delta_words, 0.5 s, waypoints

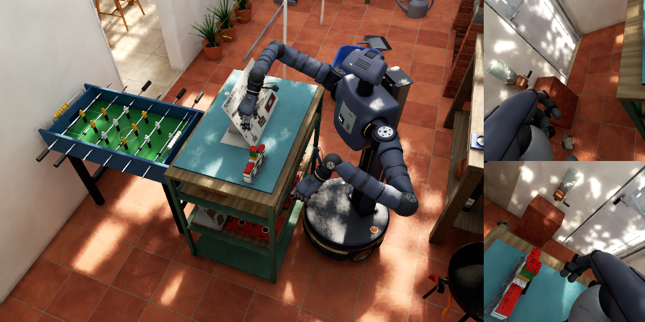R -49 1301 1355, 0 100 0, -50 0 -87, 66, tips 15 7 124, 23 88 125, 6 87 125, -10 40 65, -22 39 59. L 165 1395 982, 0 100 0, 94 0 33, 35, tips 15 -12 111, 15 -81 112, 6 -43 74, -10 -40 66, -21 -39 59. Base. Camera 2437, -5 76 65, 100 7 0

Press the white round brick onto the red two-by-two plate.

R left 39 up 51 away 130 cw 5 close 18t500509500i500494500m500494499r500500500l500500500 L right 0 open 1t500500500i500500500m500500499r500500499l500500500 B500500500
